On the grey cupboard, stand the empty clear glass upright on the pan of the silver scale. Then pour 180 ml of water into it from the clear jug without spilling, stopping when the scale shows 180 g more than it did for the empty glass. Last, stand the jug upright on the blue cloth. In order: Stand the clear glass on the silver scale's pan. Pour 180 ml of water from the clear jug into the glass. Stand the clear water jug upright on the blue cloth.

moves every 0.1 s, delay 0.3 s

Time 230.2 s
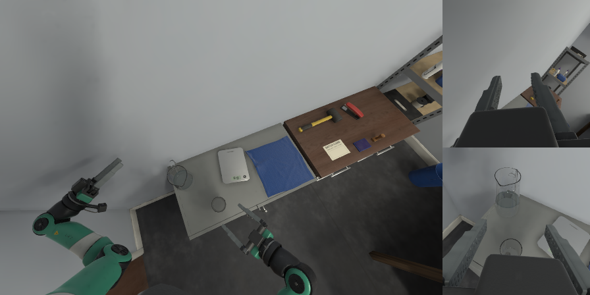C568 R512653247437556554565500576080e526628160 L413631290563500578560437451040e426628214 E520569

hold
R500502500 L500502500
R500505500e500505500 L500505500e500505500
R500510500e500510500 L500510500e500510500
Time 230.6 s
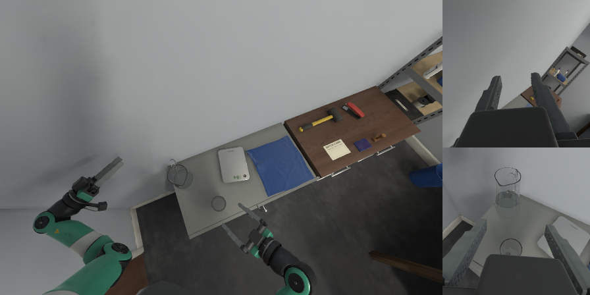C568 R512653247437556554565500576080e526628160 L413631290563500577560437451040e426628215 E520569

R500516500e500517500 L500516500e500517500
R500521500e500523500 L500521500e500523500
R500527500e500527500 L500527500e500527500
R500532500e500529500 L500532500e500529500
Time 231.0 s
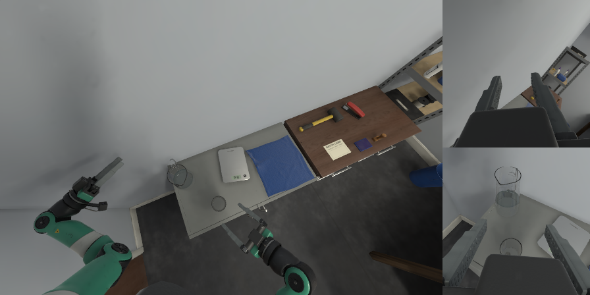C568 R512653247437556554565500576080e526628160 L413632290563500577560437451040e426628215 E520569

R500536500e500530499 L500536500e500530500
R500536500e500530499 L500536500e500530500
R500534500e500530499 L500533500e500530500
R500531500e500530500 L500531500e500530500
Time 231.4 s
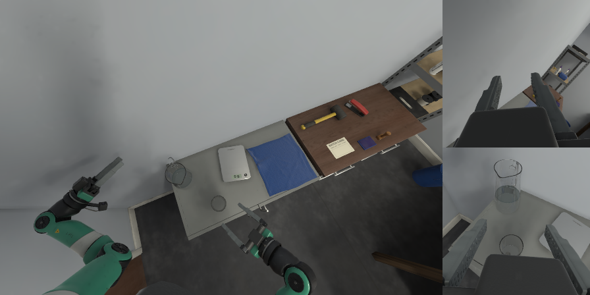C568 R506653246439556555567500574080e519627158 L409632291565500576559437450040e420627215 E520569

R500530500e500530500 L500530500e500530500
R500529500e500530500 L500529500e500530500
R500530500e500530500 L500530500e500530500
R500529500e500530500 L500529500e500530500
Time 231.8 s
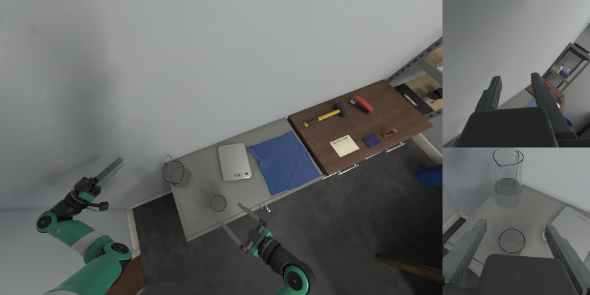C569 R509654243439556556567500574080e521626155 L411632288565500576559437449040e422627212 E520569

R500530500e500530500 L500531500e500530500
R500530500e500530500 L500530500e500530500
R500529500e500530500 L500529500e500530500
R500530500e500530500 L500530500e500530500
